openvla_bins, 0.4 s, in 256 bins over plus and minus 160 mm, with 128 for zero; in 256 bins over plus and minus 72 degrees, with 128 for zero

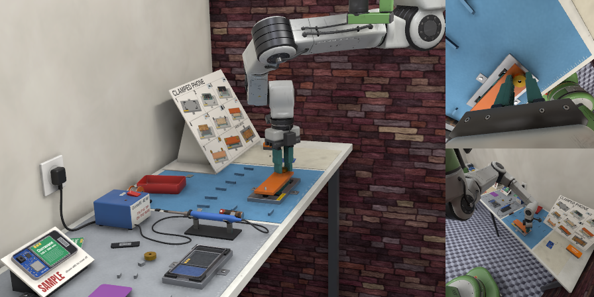R 180 57 1913, 5 96 27, 86 -18 49, 27. Base. Camera 1448, -4 -96 -27

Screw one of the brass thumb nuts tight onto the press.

128 128 128 128 123 127 113 128 128 128
